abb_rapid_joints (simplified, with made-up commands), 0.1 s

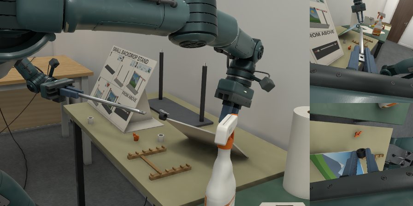R joints 85 11 -111 42 -73 94 -80, 539 -174 124, -37 -13 -92, -87 -30 39, 20. L joints 15 81 -73 94 20 64 -155, 316 296 122, 42 -91 -2, -91 -42 0, 12. Torso joints 349. Base. Camera -23 -804 465, 47 82 -31, 87 -49 2
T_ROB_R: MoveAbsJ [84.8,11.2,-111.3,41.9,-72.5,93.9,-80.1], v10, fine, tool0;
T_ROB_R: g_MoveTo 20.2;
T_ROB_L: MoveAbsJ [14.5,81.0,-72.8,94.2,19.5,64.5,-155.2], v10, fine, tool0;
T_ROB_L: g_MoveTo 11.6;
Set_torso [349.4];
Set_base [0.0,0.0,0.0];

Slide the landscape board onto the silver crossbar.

T_ROB_R: MoveAbsJ [85.4,10.2,-112.1,41.1,-73.2,97.4,-84.9], v150, fine, tool0;
T_ROB_R: g_MoveTo 0.0;
T_ROB_L: MoveAbsJ [14.5,80.9,-72.7,94.0,19.6,64.7,-155.3], v10, fine, tool0;
T_ROB_L: g_MoveTo 0.0;
Set_base [-0.1,0.0,0.0];
